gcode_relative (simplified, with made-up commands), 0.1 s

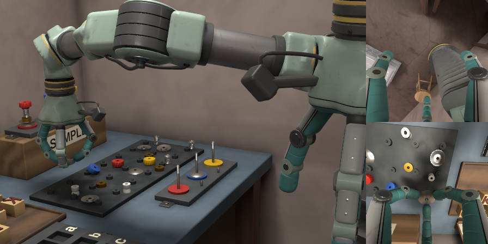R 392 -667 71, 1 0 -100, 100 -2 1, 29, tips 0 -24 132, 19 11 132, -19 11 133. L 444 86 259, 0 0 -100, 0 -100 0, 142, tips 0 82 147, 71 -41 147, -71 -41 147. Base. Camera 826 362 468, -56 -78 -28, -81 59 -2

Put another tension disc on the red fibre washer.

T1 G91 G1 X-17.1 Y15.2 Z0.9 A-0.1 B0.0 C-0.7 S14.1
